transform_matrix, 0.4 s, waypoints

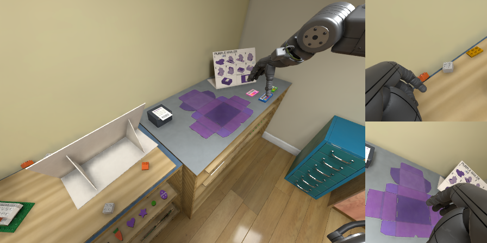R 503 -348 415, 0 0 -100, 100 0 0, 81, tips 13 -10 103, 18 89 104, 3 90 105, -11 90 102, -24 88 86. L 462 563 172, 12 -27 -96, -91 -40 -1, 42, tips 13 -2 104, 13 -77 105, 5 -37 62, -8 -33 56, -18 -33 50. Base. Head -12 43. Camera 133 -15 648, 72 -15 -68, -20 -98 0
right matrix: 0.000 1.000 0.004 0.503 1.000 0.000 -0.001 -0.348 -0.001 0.004 -1.000 0.415; gripper: 0.081; thumb: 0.013 -0.010 0.103; index: 0.018 0.089 0.104; middle: 0.003 0.090 0.105; ring: -0.011 0.090 0.102; little: -0.024 0.088 0.086
left matrix: 0.385 -0.914 0.125 0.462 -0.875 -0.405 -0.266 0.563 0.294 -0.007 -0.956 0.172; gripper: 0.042; thumb: 0.013 -0.002 0.104; index: 0.013 -0.077 0.105; middle: 0.005 -0.037 0.062; ring: -0.008 -0.033 0.056; little: -0.018 -0.033 0.050
base: 0.000 0.000 0.000
head: -0.204 0.743

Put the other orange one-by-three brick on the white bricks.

right matrix: 0.000 1.000 0.004 0.503 1.000 0.000 0.000 -0.348 0.000 0.004 -1.000 0.415
left matrix: 0.385 -0.914 0.125 0.463 -0.875 -0.405 -0.265 0.563 0.293 -0.007 -0.956 0.172; ring: -0.009 -0.033 0.055; little: -0.017 -0.033 0.049
base: 0.039 0.002 -0.246
